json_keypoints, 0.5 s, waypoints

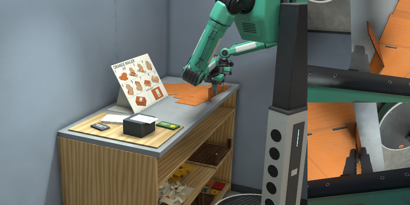R 553 -180 55, -8 22 -97, -93 -37 -1, 9. L 425 -13 60, 7 -21 -97, 93 36 -1, 0. Base. Camera -1298 1627 730, 79 -54 -30, -57 -82 0
{"right": {"points": [562.9, -206.7, 171.6, 567.0, -175.0, 55.0, 539.7, -185.8, 54.8]}, "left": {"points": [415.9, 12.3, 176.7, 434.1, -9.4, 59.7, 415.4, -16.5, 59.8]}, "base": [0.0, 0.0, 0.000]}

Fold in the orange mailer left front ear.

{"right": {"points": [563.4, -206.8, 171.2, 566.1, -175.5, 54.7, 541.1, -185.5, 54.5]}, "left": {"points": [415.8, 12.5, 172.7, 434.1, -9.4, 55.7, 415.4, -16.5, 55.8]}, "base": [0.2, -0.1, 0.000]}
